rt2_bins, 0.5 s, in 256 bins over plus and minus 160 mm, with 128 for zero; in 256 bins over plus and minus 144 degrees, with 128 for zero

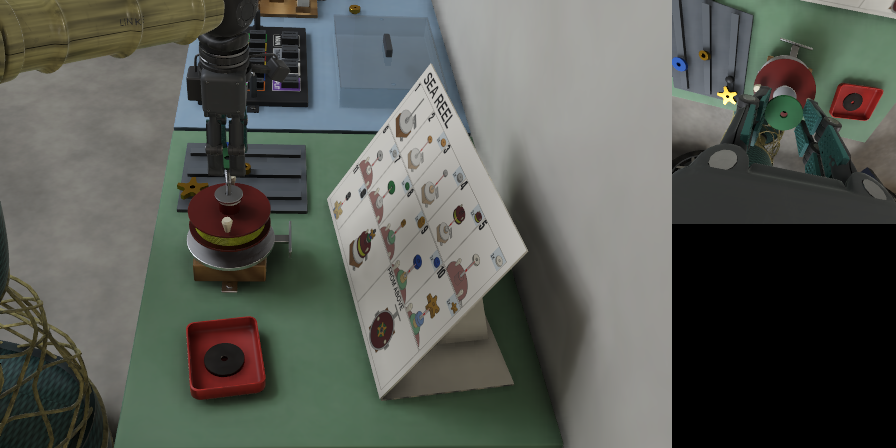R 594 82 207, -1 0 -100, 27 -96 0, 44. Camera 926 -758 881, -15 73 -67, 97 25 6

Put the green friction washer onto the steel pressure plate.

0 127 127 123 128 128 128 172
